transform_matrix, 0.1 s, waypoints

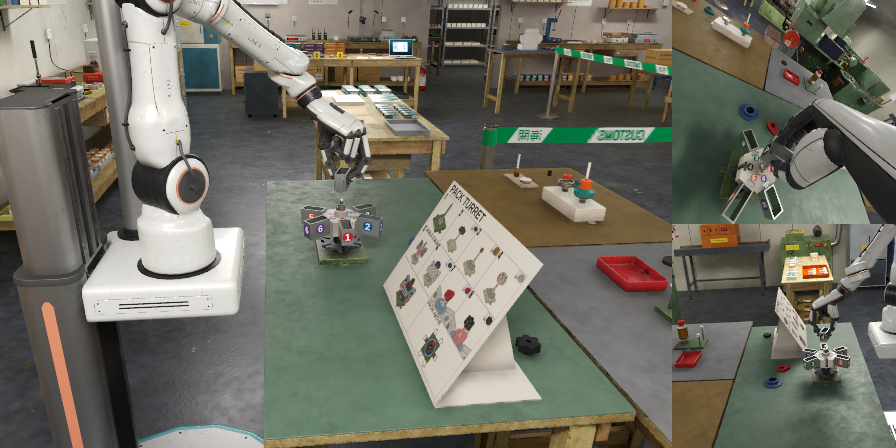R 437 254 1086, 0 -1 -100, 95 -32 0, 23, tips 21 44 176, 33 88 178, 8 88 178, -15 61 80, -31 59 73. Base. Camera 269 -1055 1489, 11 92 -38, 99 -11 1
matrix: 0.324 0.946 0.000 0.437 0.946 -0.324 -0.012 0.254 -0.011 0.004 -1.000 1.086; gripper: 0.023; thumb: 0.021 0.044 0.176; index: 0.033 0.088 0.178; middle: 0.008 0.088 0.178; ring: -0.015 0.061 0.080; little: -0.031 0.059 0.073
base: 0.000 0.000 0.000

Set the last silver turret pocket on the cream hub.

matrix: 0.226 0.974 -0.001 0.436 0.974 -0.226 0.005 0.284 0.005 -0.003 -1.000 1.084; gripper: 0.009; thumb: 0.025 0.079 0.162; index: 0.031 0.070 0.171; middle: 0.008 0.071 0.170; ring: -0.015 0.061 0.079; little: -0.030 0.059 0.073
